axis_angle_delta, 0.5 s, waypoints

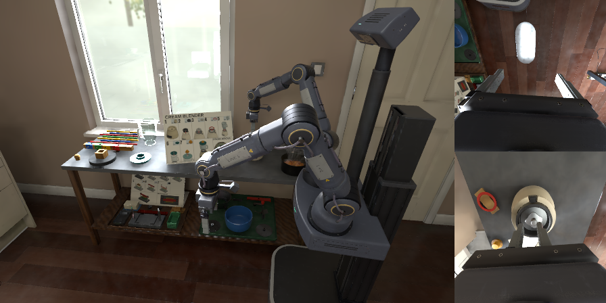R 423 -510 174, 0 0 -100, -13 99 0, 27. L 493 265 159, 0 0 -100, 0 100 0, 110. Base. Camera 300 935 811, 17 -86 -48, -98 -19 0

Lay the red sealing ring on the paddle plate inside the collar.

right position: -1.2 -12.7 -2.2; gripper: 1.9
left position: 0.0 -0.1 0.0; rotation: -0.50 -0.86 0.01 0.1
base: 0.0 0.0 0.0
